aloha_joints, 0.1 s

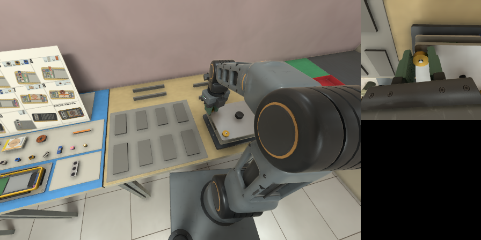R joints 1 -1 122 0 60 -22, 398 -3 82, 0 0 -100, 36 -93 0, 26. Torso joints 385. Base. Head -4 54. Camera 12 162 548, 58 -4 -81, -7 -100 0
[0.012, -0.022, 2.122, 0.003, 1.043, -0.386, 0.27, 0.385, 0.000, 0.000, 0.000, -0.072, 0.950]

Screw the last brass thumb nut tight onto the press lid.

[0.008, -0.022, 2.122, -0.001, 1.043, 0.089, 0.22, 0.385, 0.000, 0.000, 0.000, -0.072, 0.950]
